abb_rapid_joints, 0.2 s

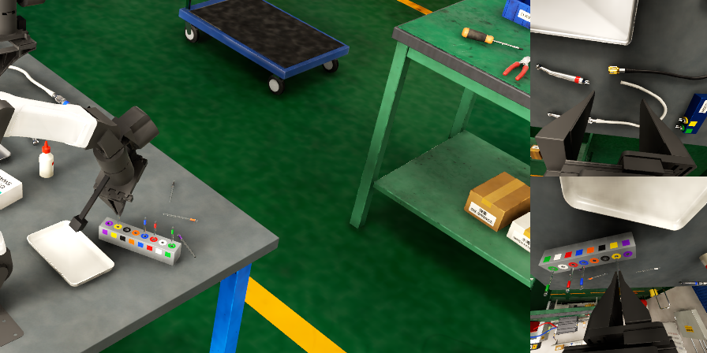R joints 0 -6 122 37 76 -24, 373 -278 77, 44 24 -87, -46 89 1, 3. L joints 0 27 75 81 88 0, 397 295 109, -4 -3 -100, 0 100 -3, 75. Camera -412 -1332 1148, 61 54 -58, 73 -67 14
T_ROB_R: MoveAbsJ [-0.1,-6.1,122.5,36.6,76.3,-24.3], vmax, fine, tool0;
T_ROB_R: g_MoveTo 2.7;
T_ROB_L: MoveAbsJ [0.1,26.8,74.7,80.9,88.4,-0.1], vmax, fine, tool0;
T_ROB_L: g_MoveTo 75.0;

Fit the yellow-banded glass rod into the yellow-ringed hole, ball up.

T_ROB_R: MoveAbsJ [-0.1,-5.8,123.4,35.5,76.3,-24.3], vmax, fine, tool0;
T_ROB_R: g_MoveTo 0.0;
